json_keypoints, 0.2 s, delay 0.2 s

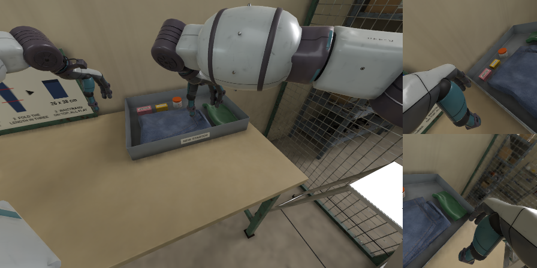R 676 271 1018, 2 1 -100, 93 -37 1, 87, tips 21 5 154, 30 112 155, 5 112 155. L 539 687 1000, 1 1 -100, -87 -49 -2, 82, tips 21 -7 153, 30 -109 155, 5 -109 155. Base. Head 29 41. Camera 231 40 1321, 66 36 -66, 48 -88 0
{"right": {"points": [673.6, 270.1, 1137.6, 626.4, 291.3, 1016.8, 725.5, 251.3, 1018.4], "thumb": [21.1, 4.5, 153.5], "index": [29.5, 111.6, 154.9], "middle": [5.3, 112.1, 154.6]}, "left": {"points": [537.5, 686.0, 1119.9, 494.5, 662.3, 999.1, 583.5, 712.2, 1000.7], "thumb": [21.4, -6.7, 153.4], "index": [30.3, -109.2, 154.5], "middle": [5.4, -109.1, 154.7]}, "base": [0.0, 0.0, 0.000], "head": [0.498, 0.722]}

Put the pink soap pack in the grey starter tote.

{"right": {"points": [652.3, 269.4, 1139.7, 597.6, 290.5, 1019.0, 710.5, 249.3, 1020.4], "thumb": [21.0, -3.5, 153.5], "index": [29.8, 119.9, 155.0], "middle": [5.9, 119.9, 154.6]}, "left": {"points": [495.1, 681.6, 1124.8, 444.4, 656.9, 1004.5, 546.8, 706.6, 1005.0], "thumb": [21.4, 0.5, 153.4], "index": [29.6, -116.6, 154.5], "middle": [5.4, -116.3, 154.7]}, "base": [-0.1, 0.1, 0.000], "head": [0.497, 0.722]}
